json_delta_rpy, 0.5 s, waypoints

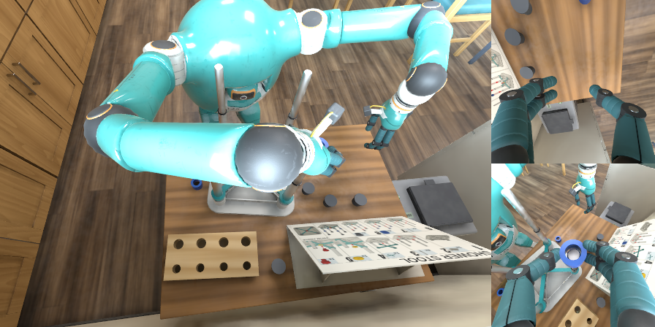R 519 -13 410, -25 67 -70, 93 36 2, 30, tips 0 -24 145, 12 22 146, -12 23 146. L 460 300 198, -1 1 -100, -87 49 1, 49, tips 0 34 145, 12 -32 146, -12 -32 146. Base. Camera 669 -243 787, -40 20 -89, 38 92 4

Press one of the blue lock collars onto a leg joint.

{"right": {"position": {"x": -0.2, "y": 0.5, "z": -112.1}, "grip": 0.12, "thumb": {"thumb_x": 0.0, "thumb_y": 31.7, "thumb_z": -15.3}, "index": {"index_x": 0.0, "index_y": -26.1, "index_z": -10.5}, "middle": {"middle_x": 0.0, "middle_y": -25.7, "middle_z": -9.7}}, "left": {"thumb": {"thumb_x": 0.0, "thumb_y": -0.2, "thumb_z": -0.1}, "index": {"index_x": 0.0, "index_y": -0.3, "index_z": 0.1}, "middle": {"middle_x": 0.0, "middle_y": -0.3, "middle_z": -0.1}}}
